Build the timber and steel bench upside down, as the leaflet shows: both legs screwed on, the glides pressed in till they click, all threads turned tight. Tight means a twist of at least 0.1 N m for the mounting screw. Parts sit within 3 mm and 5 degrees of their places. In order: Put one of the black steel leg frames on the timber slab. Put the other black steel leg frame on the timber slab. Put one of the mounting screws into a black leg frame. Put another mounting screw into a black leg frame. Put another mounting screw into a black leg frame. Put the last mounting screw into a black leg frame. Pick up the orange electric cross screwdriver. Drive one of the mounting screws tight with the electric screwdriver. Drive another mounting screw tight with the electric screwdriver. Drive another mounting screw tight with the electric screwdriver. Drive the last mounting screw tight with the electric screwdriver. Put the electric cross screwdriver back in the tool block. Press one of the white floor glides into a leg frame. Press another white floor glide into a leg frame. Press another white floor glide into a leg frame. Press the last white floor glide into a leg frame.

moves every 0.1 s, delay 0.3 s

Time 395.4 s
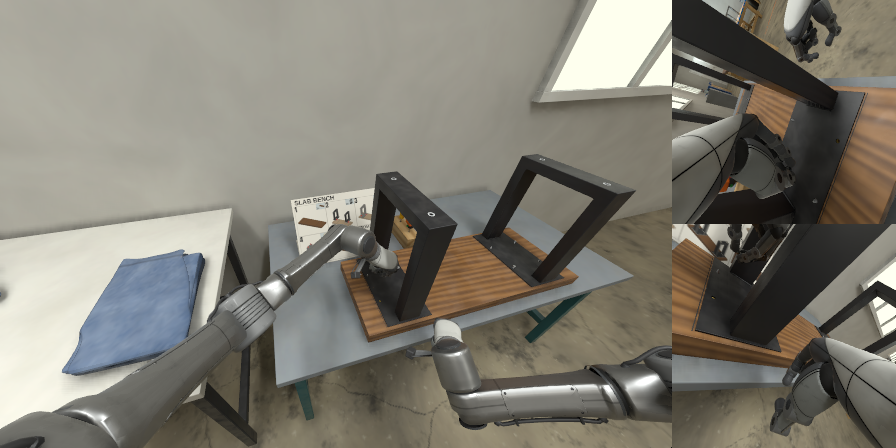C537 R574678333517598508538485591010t517532622i518570624m507547580r489544571e633600280 L536659387493590544401488509001t517460634i525441636m507444636r489455562e449612317 E498537

Lt498495498
R499499500 L499500497498499499500t498495498i499505498
R498500500 L499501496496497497500t498494499
R497501501501501500500 L499502494493495496500t498494499
R496501502501502499500 L498503493492494495500t498494498
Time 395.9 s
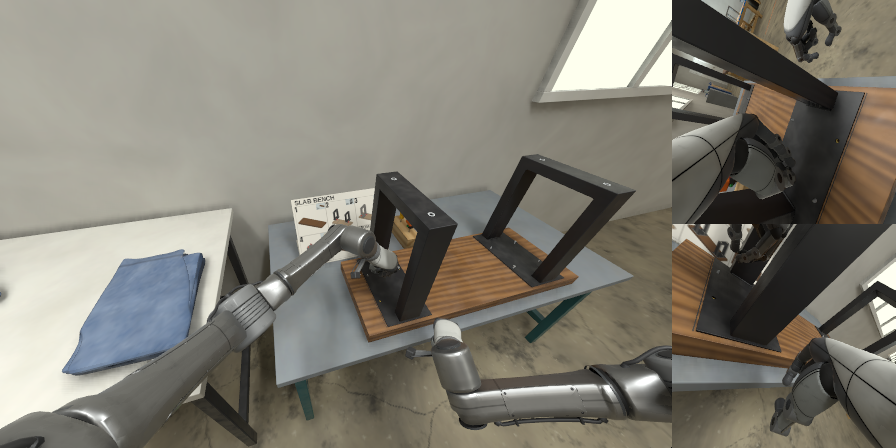C537 R574678333517598508538485591010t517532622i518570624m507547580r489544571e633600280 L536659387493590544401488509001t517460634i525441636m507444636r489455562e449613316 E498537

R495502503501503499500 L498505491490494494500t498494498
R494503504501503499500 L498507489489493494500t498494498
R494503504502503499500 L499509487489492493500t498494498
R494503505502504498500 L499509485489492493500t498494498
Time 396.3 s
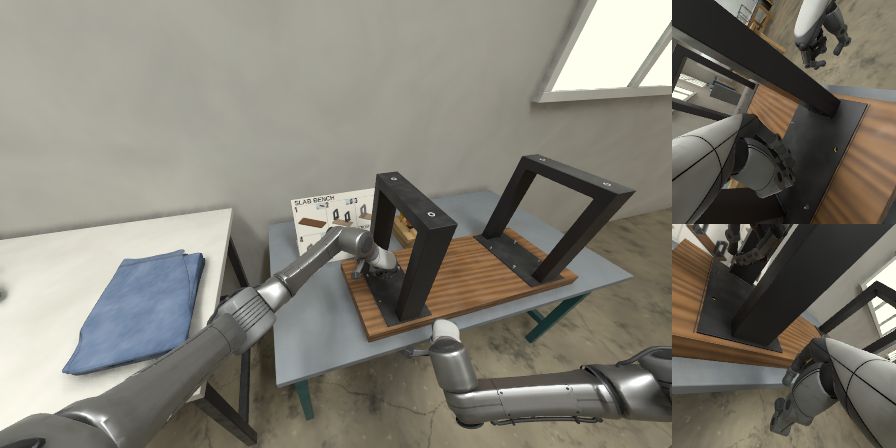C537 R573679334518598509540484590010t517532622i518570624m507547580r489544571e632603281 L536661384496594533400495503001t517460634i526441635m507444636r489455562e449615315 E498537

R493504505502505498500 L499511484489492494500t498494498
R493504506503505498500 L499511484490492494500t498494498
R494504506503504498500 L499510486491493494500t498494498
R495503505502503498500 L499508489492495495500t498494498
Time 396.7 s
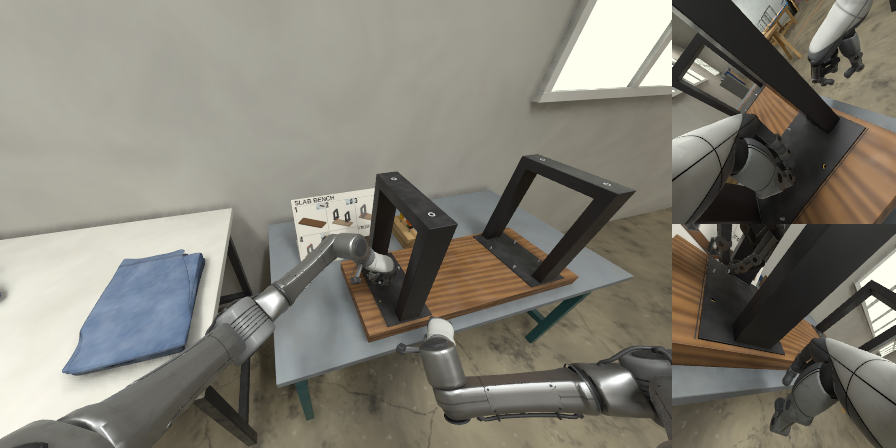C537 R571681336520597510544482588010t517532622i518570624m507547580r489544571e627608283 L536665378503599517400504492001t517460634i526441635m507444636r489455562e448620311 E498537

R497501504501502499500 L500505493494497496500t498494498
R498500502 L500503495496497497500t498494498
L500501497t498494498
R499499499 Lt498494498
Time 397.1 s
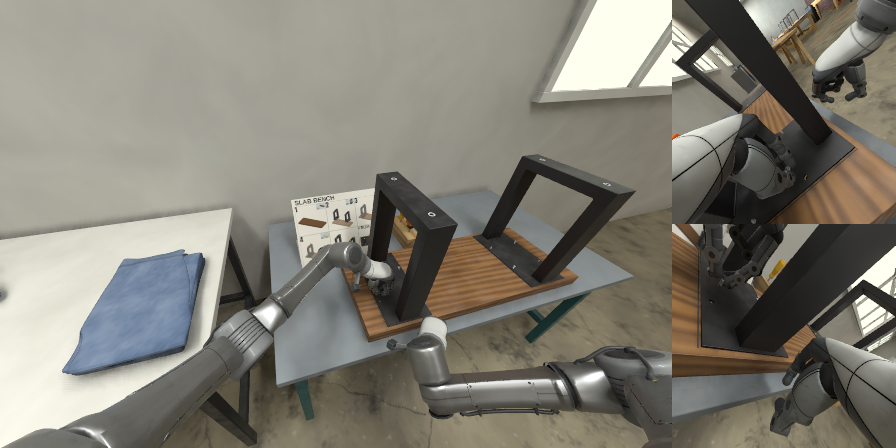C537 R569683339523597512549478584010t517532622i518570624m507547580r489544571e623611285 L537670372509599504402510482001t517460634i526441635m507444636r489455562e448624307 E498537

Lt498494498
Lt498494498
Lt498494498
L499501499499500501500t498494499
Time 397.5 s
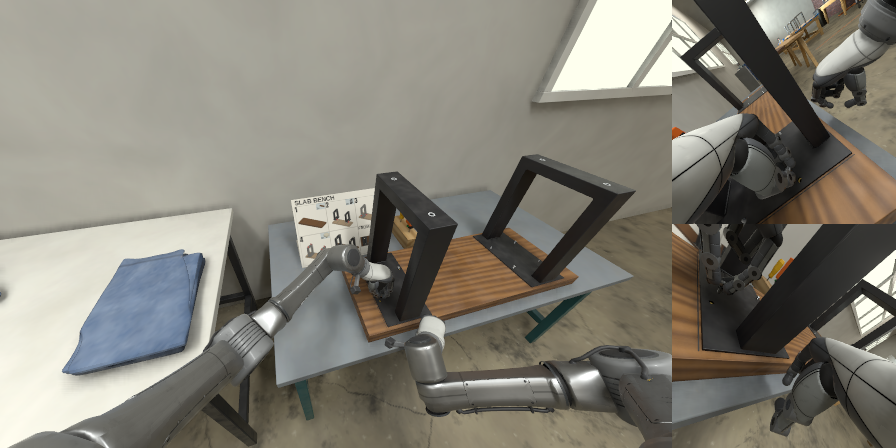C537 R569683339523597512549478584010t517532622i518570624m507547580r489544571e623612285 L537671372511599502403511479001t517460634i526441635m507444636r489455562e448625306 E498537

L499504499499500503500t498494499
L500506500499500504500t498494498
L500506500499500504500t498494498
L500505499499500503500t498494498
L499504499500500502500t498494498
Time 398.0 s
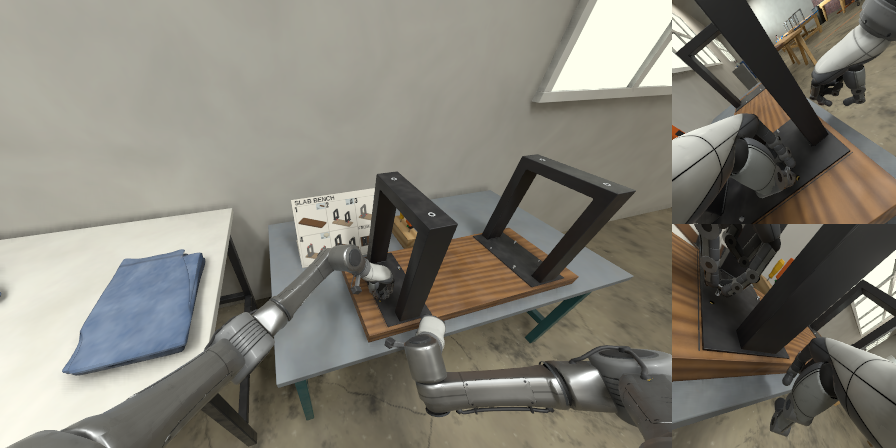C537 R569683339523597512549478584010t517532622i518570624m507547580r489544571e623612285 L537673372507600501402507479001t517460634i526441635m507444636r489455562e449623308 E498537

L499502499500500501500t498494498
L499501499500500501500t498494498
Lt498494498
Lt498494498
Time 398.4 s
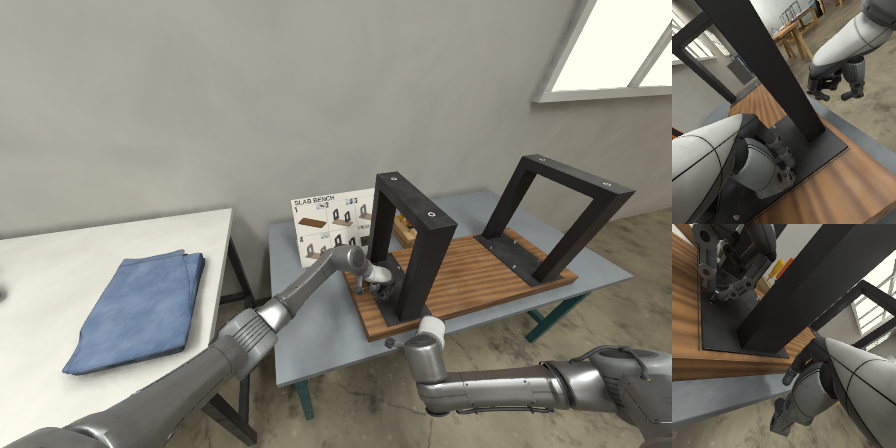C537 R569683339523597512549478584010t517532622i518570624m507547580r489544571e623612285 L537675372504600500402504479001t517460634i526441635m507444636r489455562e451622308 E498537

Lt498494498
Lt498494498
Lt498494498
L500500499t498494498
Lt498494498
L500500499t498494498e500495505
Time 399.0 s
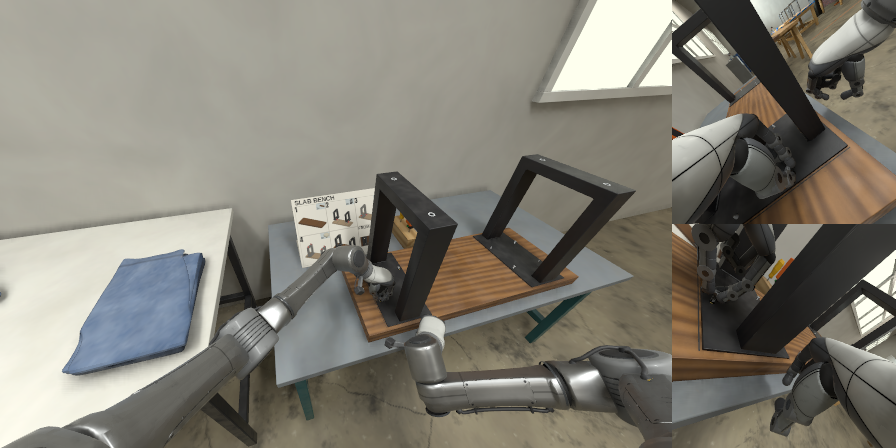C537 R569683339523597512549478584010t517532622i518570624m507547580r489544571e623612285 L537675372503600500402503479001t517460634i526441635m507444636r489455562e451622308 E498537

L499500499t498494498e498494506
L499500500t498494498
L499500499t498494499
L500500498t498494499
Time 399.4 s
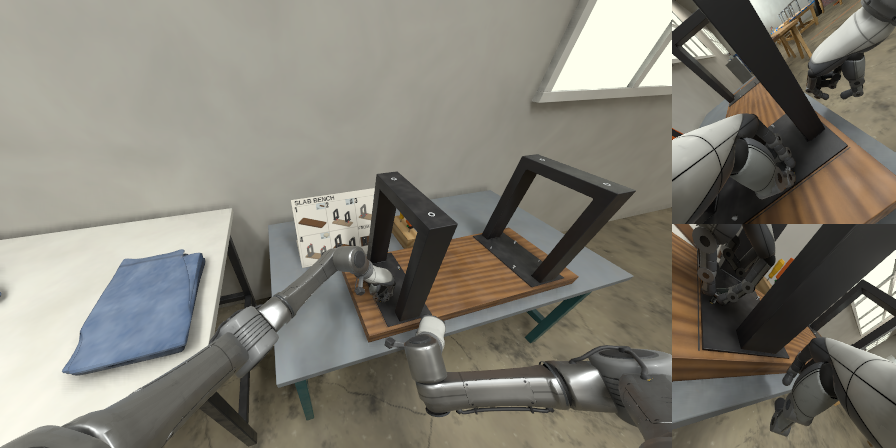C537 R569683339523597512549478584010t517532622i518570624m507547580r489544571e623612285 L537676372503600500402503479001t517460634i526441635m507444636r489455562e450621310 E498537

L499500499t498494498
Lt498494498
Lt498494498
Lt498494498
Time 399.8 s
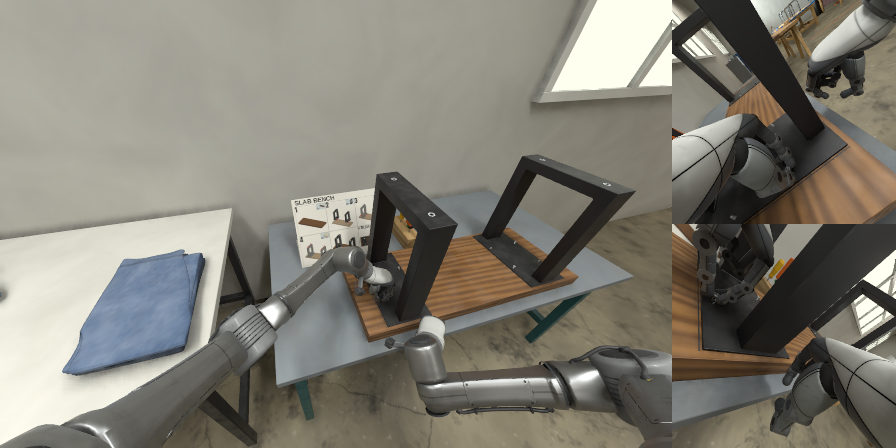C537 R569683339523597512549478584010t517532622i518570624m507547580r489544571e623612285 L537676372503600500402503479001t517460635i526441635m507444636r489455562e450621310 E498537

Lt498494498
Lt498494498
L499499498t498494498
Lt498494498
L499500498t498494498
Lt498494498
L499500499t498494498
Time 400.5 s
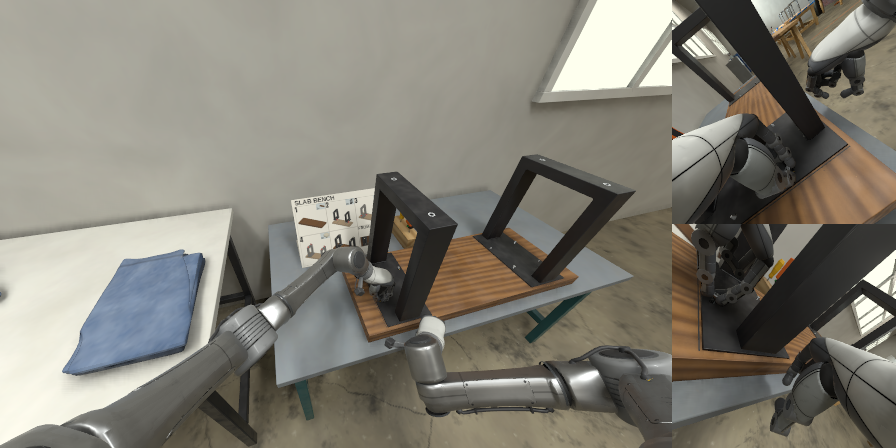C537 R569683339523597512549478584010t517532622i518570624m507547580r489544571e623612285 L537676372503600500402503479001t517460634i526441635m507444636r489455562e450621309 E498537

L499500499t498494498
Lt498494498
Lt498494498
Lt498494498
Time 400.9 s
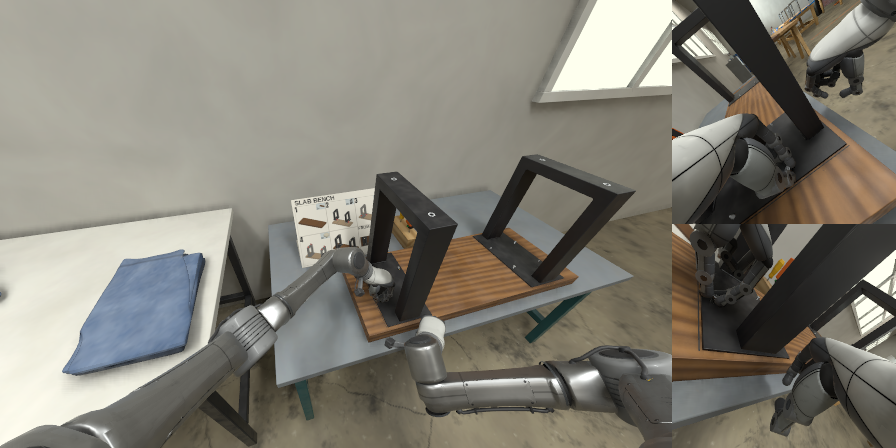C537 R569683339523597512549478584010t517532622i518570624m507547580r489544571e623612285 L537677372503600500402503479001t517460634i526441635m507444636r489455562e450621309 E498537

Lt498494498
Lt498494499
L499500499t498494499
Lt498494498
L499500499t498493498m499503499
Lt498493498
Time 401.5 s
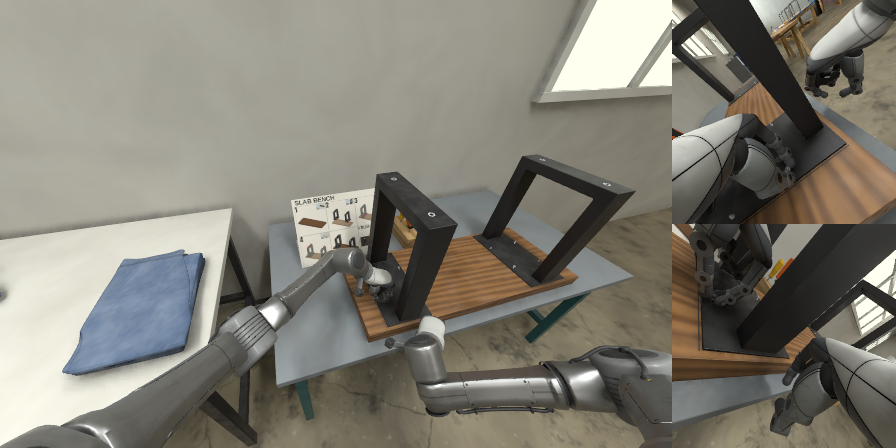C537 R569683339523597512549478584010t517532622i518570624m507547580r489544571e623612285 L537677372503600500402503479001t517460634i526441635m507444636r489455562e450621309 E498537

Lt498493498
Lt498493498
Lt498493498m500501500
Lt498493498
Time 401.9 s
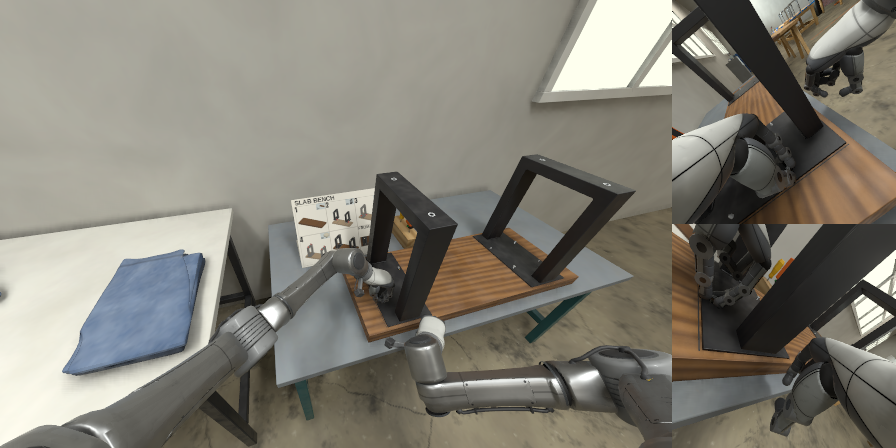C537 R569683339523597512549478584010t517532622i518570624m507547580r489544571e623612285 L537678372503600500402503479001t517460634i526441635m506444636r489455562e450621309 E498537

Lt498495499i499503499
Lt500499500i500501500
Lt500501500i500499500m500499500
hold
Lt500501500i500499500m500498500
Li500499500m500498500
Lt499503500i500497500m500496500
Lt499506499i500492499m500489499r500501503
Lt499507499i500491500m500485499r500501506
Li500494500m500491500r500501506
Lt500502500r500501506
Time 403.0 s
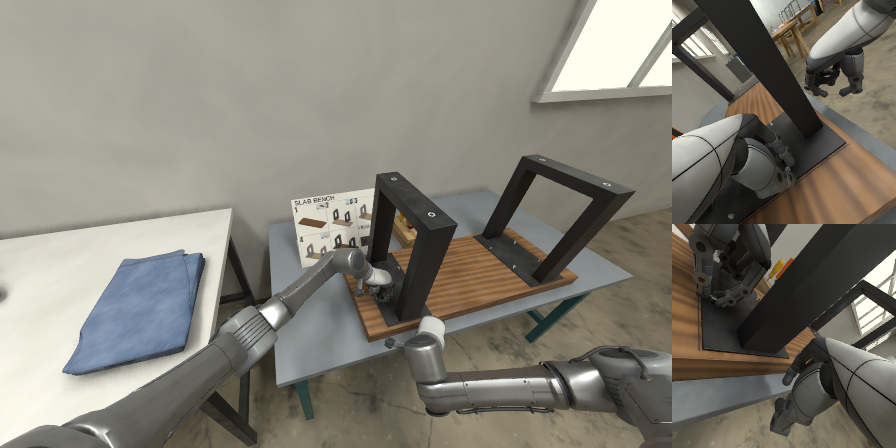C537 R569683339523597512549478584010t517532622i518570624m507547580r489544571e623612285 L537678372503600500402503479007t516463635i526438635m506441636r489455562e450621309 E498537

hold
hold
Lr500500501
Lr500500501
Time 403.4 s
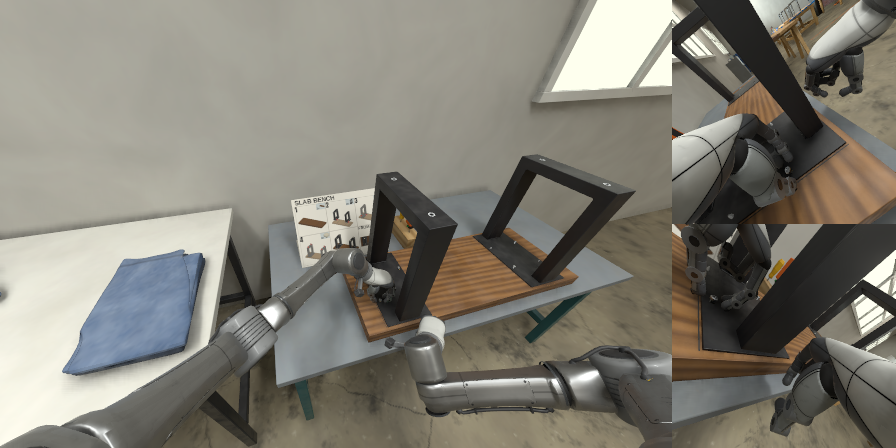C537 R569683339523597512549478584010t517532622i518570624m507547580r489544571e623612285 L537678372503600500402503479022t515469634i526430635m506430635r489456569e450621309 E498537

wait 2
L500493499m501501500
L499486498
R500500498 L496478498
R501500495500498500500 L491473497500501500500
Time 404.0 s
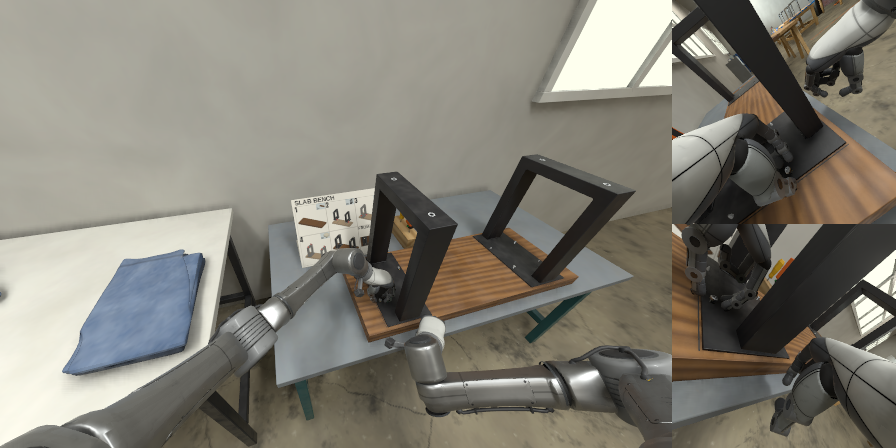C537 R569683339523597512549478584010t517532622i518570624m507547580r489544571e623612285 L537677372503600500402503479022t515469634i526430635m506430635r489457571e450621309 E498537

R504500488499494500500 L481470494
R507501482499491500500e515487492 L471469491499502500500
R510502478499489500500 L462468488499503500500
R512501477498487500500 L457467486
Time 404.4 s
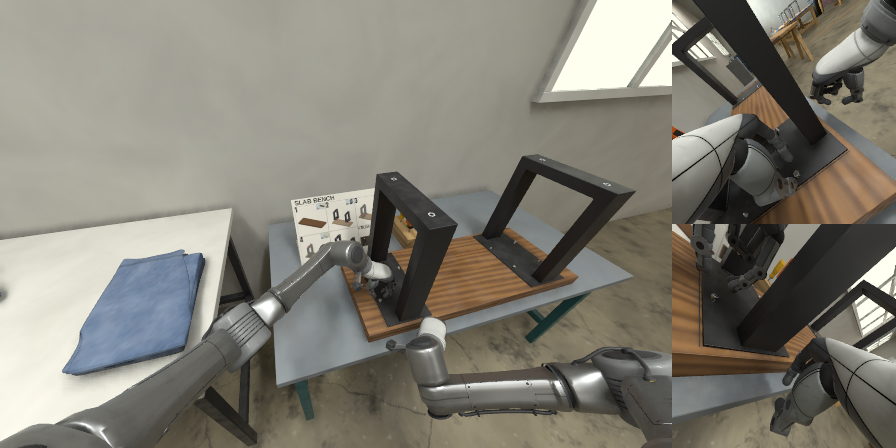C537 R570683337523597512546478586010t517532622i518570624m507547580r489544571e625610283 L533666370503600500402503480022t515468634i526430635m507431635r489456571e443621311 E498537

R512498478498485500500 L454467484499502500500
R512495481497484501500 L454468482499503501500
R513493484497483501500 L455469480
R513490487497483501500e521462489 L454471478499502501500e464498490
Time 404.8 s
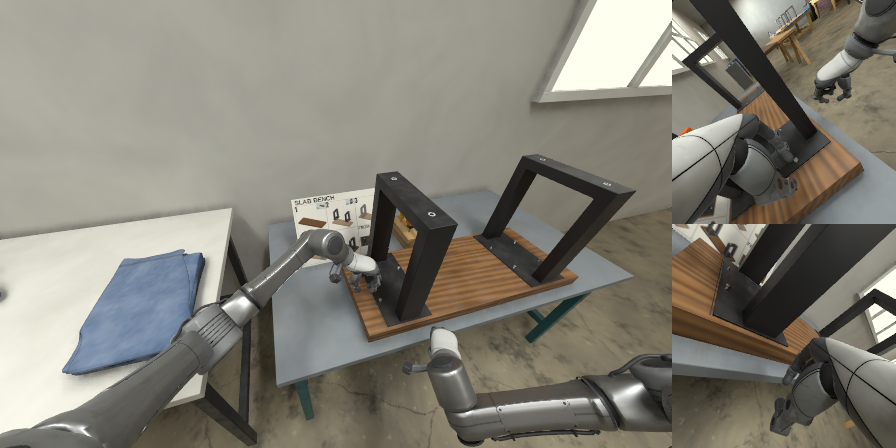C537 R574684328521597514528480594010t517532622i518570624m507547580r489544571e634602277 L516652365504600501402504483022t515468634i526430635m507431635r489456571e426621310 E498537

R513486490497482501500e519458491 L454473476498502500500
R513481495497481501500 L455475474498502500500
R513479500497481501500 L456479471
R513476504496481501500 L457481470499501501500
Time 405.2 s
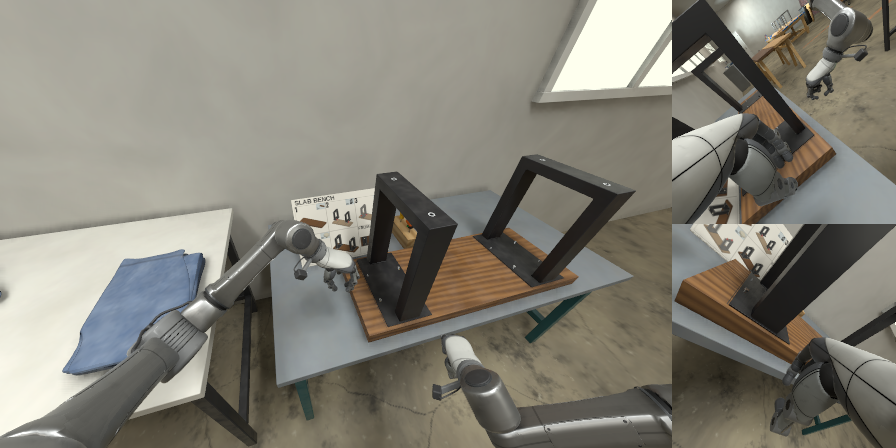C537 R580680323516598515504485599010t517532622i518570624m507547580r489544571e643588272 L497640356503600501401503486022t515468634i526430635m507431635r489456571e409621305 E498537

R513473508496480501500 L458483469
R513471512497480501500 L459485467499501501500
R513470516497481501500 L460488466
R513469520496481501500 L461489465
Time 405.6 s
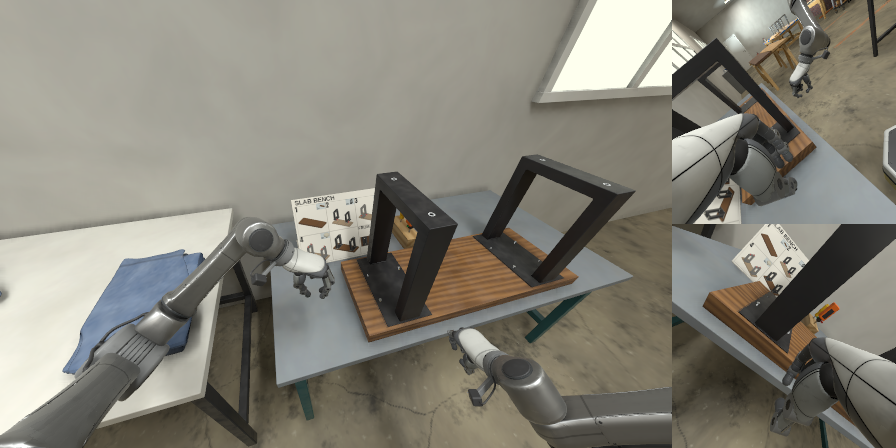C537 R585671324512598513475490596010t517532622i518570624m507547580r489544571e649568267 L479632344503600501401503487022t515468634i526430635m507431635r489456571e393620297 E498537

R513467524496480501500 L462491463
R513466527497481501500 L462493463
R511469527497483501500 L466494466e474497466
R509473524498486501500 L471495471e480497470
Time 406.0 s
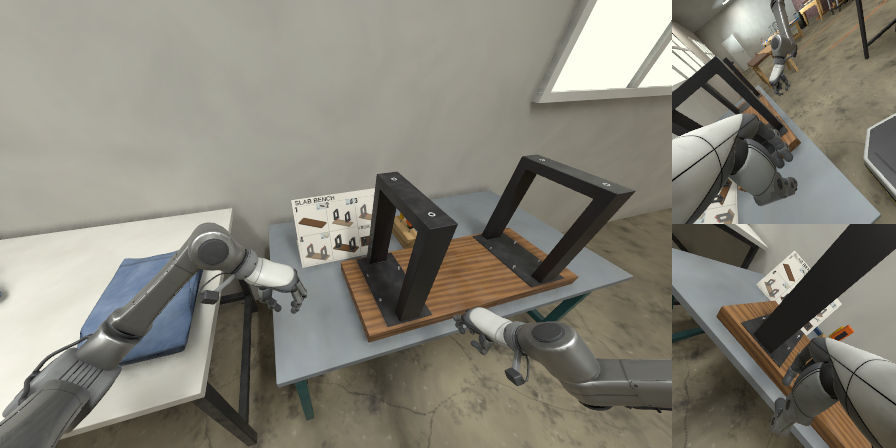C537 R591658332508599511449495586010t517532622i518570624m507547580r489544571e650552263 L463627329502600501401502487022t515468634i526430635m507431635r489456571e378618284 E498537

R507480518499490501500 L478497479
R506487512499493500500 L485498485
R503493506 L492499492
hold
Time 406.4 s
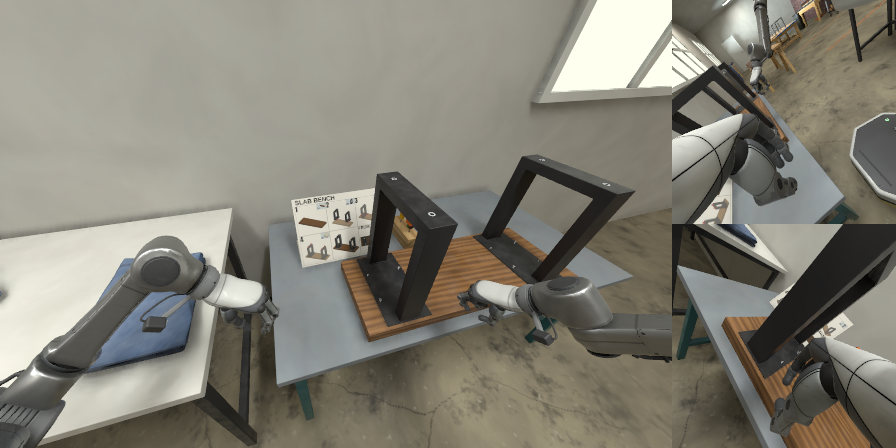C537 R595647342504599509432496573010t517532622i518570624m507547580r489544571e648542265 L451625318502600501401502488022t515468634i526430635m507431635r489456571e369617270 E498537

hold
hold
hold
hold
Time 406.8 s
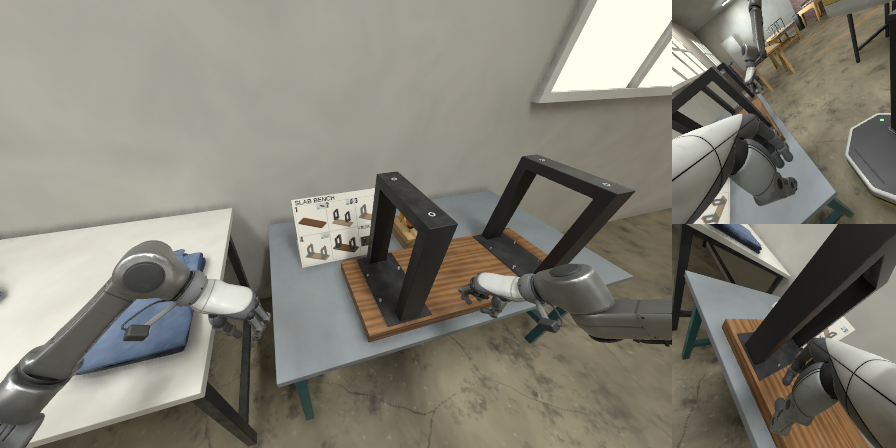C537 R596646344504600508430497571010t517532622i518570624m507547580r489544571e648540267 L449625316502600500401502488022t515468634i526430635m507431635r489456571e367616268 E498537

R499500499
hold
R500500499
hold
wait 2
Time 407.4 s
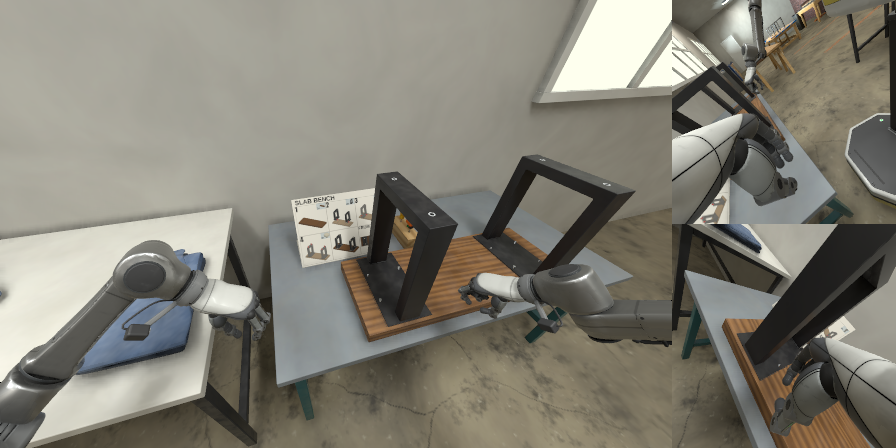C537 R596646344504600508430497571010t517532622i518570624m507547580r489544571e648540267 L449625316502600500401502488022t515468634i526430635m507431635r489456571e367616268 E498537

Rt500499501i500501502m500500501
Rt498492506i499511508m499501512r500499505
Rt495478512i501525512m498510534r499500526
Rt493465510i504535509m498540550r498529554
Rt494468504i504527502m500562540r498559553
Ri506513499m502554519r500560531
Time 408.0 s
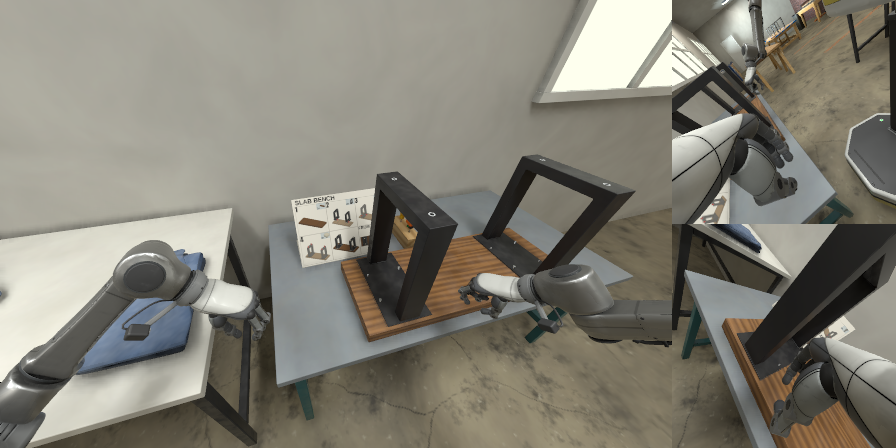C537 R596646344504600508430497571025t515524630i517583633m506548595r489541580e648540267 L449625316502600500401502488022t515468634i526430635m507431635r489456571e367616268 E498537

Rt499491498i504505499m502526502r501538506
Rm501509500r501517498
Rr501511499
B501497502
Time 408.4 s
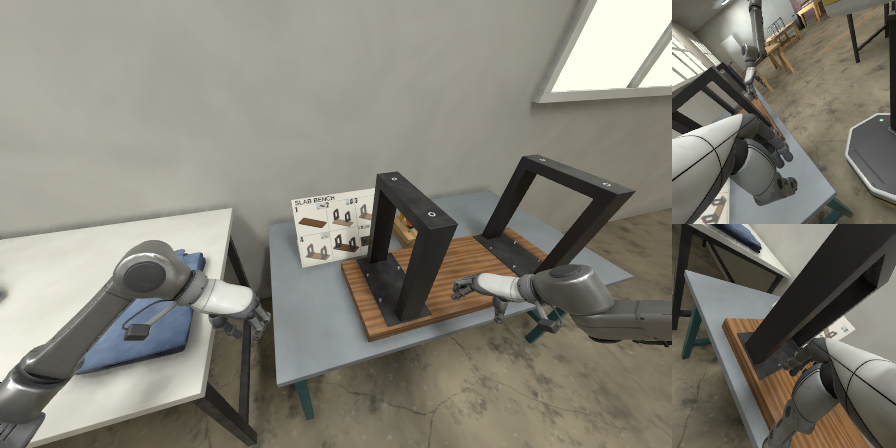C537 R596646344504600508430497571101t509492634i524609636m506609635r488603633e648540267 L449625316502600500401502488022t515468634i526430635m507431635r489456571e367616268 E498537

Rr500503500 B503490509
B507479520
B511468530
B515459539
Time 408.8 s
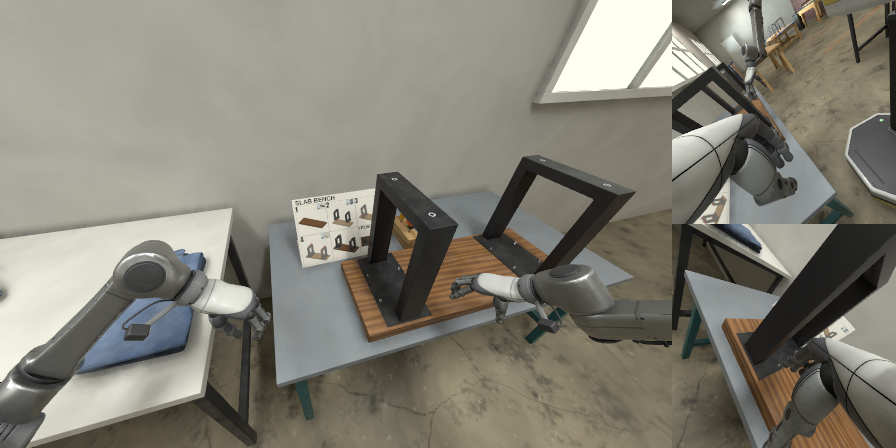C537 R596646344505600509430497571104t509490633i524610636m507612636r489614632e649541267 L449625316502600500401502488022t515468634i526430635m507431635r489456571e368616269 E498537

L503499500 B518451547
B520445554
B522441558
B523438559
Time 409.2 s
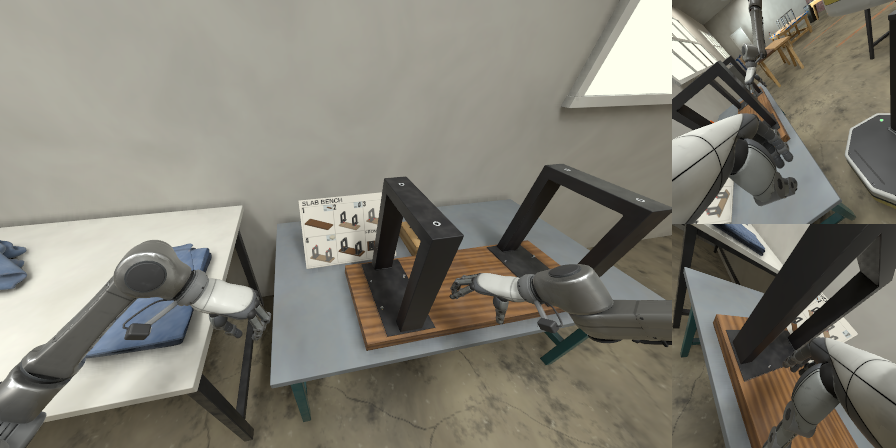C537 R596646344504600509430497571104t509490633i524610636m507612636r489613631e648541267 L449625316502600500401502488022t515468634i526430635m507431635r489456571e367617269 E498537

B524437560
B523440558
B521443555
B518449549
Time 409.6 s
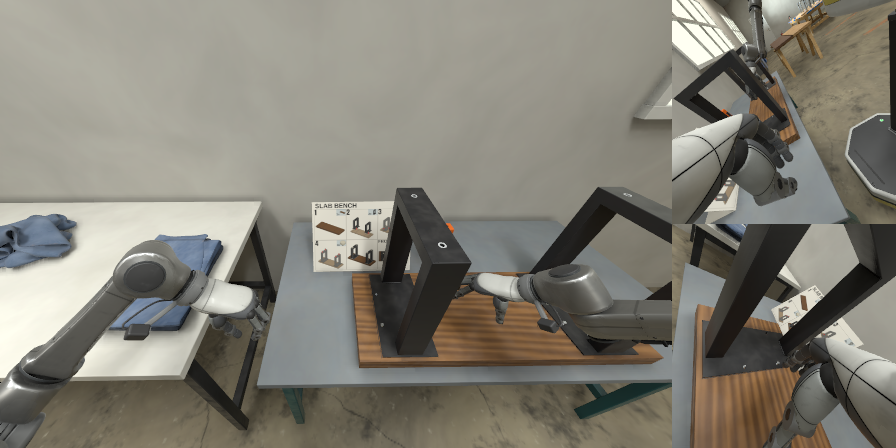C537 R596646344504600509430497571104t509490633i524610636m507612636r489613631e647541267 L448625316502600500401502488022t515468634i526430635m507431635r489456571e367616268 E498537

B516457542
B512466533
B508476523
B504487513
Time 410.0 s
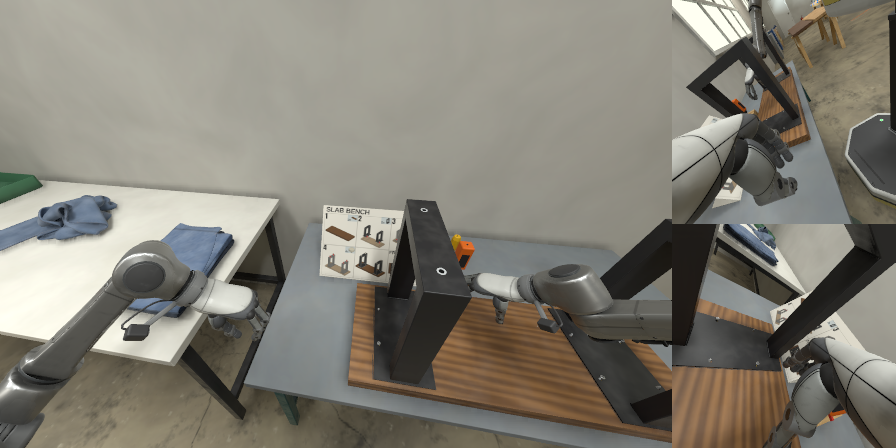C537 R595646343504600508430497571104t509490633i524610636m507612636r489613631e646540267 L448625316502600500401502488022t515468634i526430635m507431635r489456571e366616268 E498537

hold
hold
hold
hold
